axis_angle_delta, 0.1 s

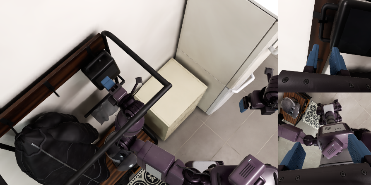R 315 44 1093, 0 0 -100, 0 -100 0, 94. L 448 606 1020, 71 70 5, 8 -2 -100, 26. Camera 44 439 1983, 35 3 -94, 0 -100 -3

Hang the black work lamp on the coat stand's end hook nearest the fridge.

right position: 0.0 0.0 0.0
left position: -2.8 -1.9 -1.3; rotation: 0.59 0.81 0.00 2.5
